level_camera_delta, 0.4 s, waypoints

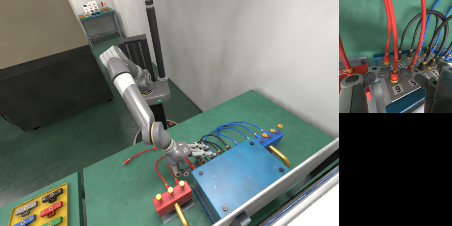R 29 689 334, 54 84 -11, 77 -42 48, 20, tips 0 -23 157, 30 107 170, 0 20 161, -30 108 170. Base. Camera 811, -9 70 71, 99 12 0

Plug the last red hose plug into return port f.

R471475510499504501506t500497501i500516488m500504500r500516488
